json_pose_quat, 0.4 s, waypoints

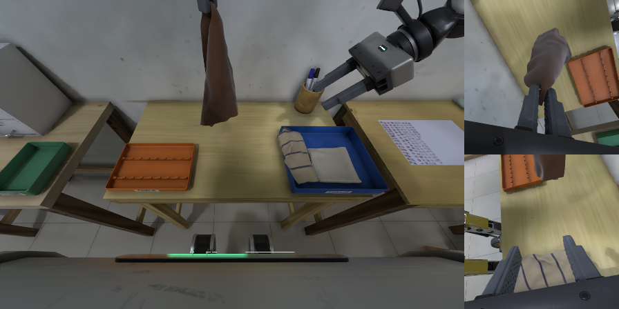R 418 -208 231, 0 70 -71, 100 -1 0, 55. L 482 42 372, 12 0 -99, -80 60 -9, 9. Base. Head 0 56. Camera 111 0 446, 56 0 -83, 0 -100 0
{"right": {"position": [0.418, -0.208, 0.231], "rotation": [0.269, -0.657, -0.652, -0.268], "gripper": 0.055}, "left": {"position": [0.482, 0.042, 0.372], "rotation": [0.052, -0.447, 0.892, -0.024], "gripper": 0.009}, "base": [0.000, 0.000, 0.000], "head": [-0.001, 0.980]}

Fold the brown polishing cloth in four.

{"right": {"position": [0.417, -0.202, 0.225], "rotation": [0.286, -0.647, -0.645, -0.289]}, "left": {"position": [0.483, 0.041, 0.376], "rotation": [0.062, -0.362, 0.930, -0.025], "gripper": 0.005}, "head": [-0.003, 0.978]}
